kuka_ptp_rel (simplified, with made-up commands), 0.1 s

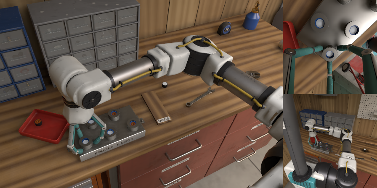R joints 98 -1 -84 94 93 -96 -89, 501 200 51, 0 0 -100, -100 -8 0, 46, tips 0 -30 200, 25 15 200, -26 14 200. Torso joints 279. Camera 64 313 725, 56 -42 -72, -57 -82 4

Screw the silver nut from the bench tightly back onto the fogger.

PTP_REL {A1 -0.16, A2 0.14, A3 0.14, A4 0.31, A5 -0.23, A6 0.02, A7 -7.14}
GRIP(38.7)
SET_thumb({thumb_x 0.0, thumb_y 2.5, thumb_z 0.0})
SET_index({index_x -2.5, index_y -1.6, index_z 0.0})
SET_middle({middle_x 2.5, middle_y -1.4, middle_z 0.0})
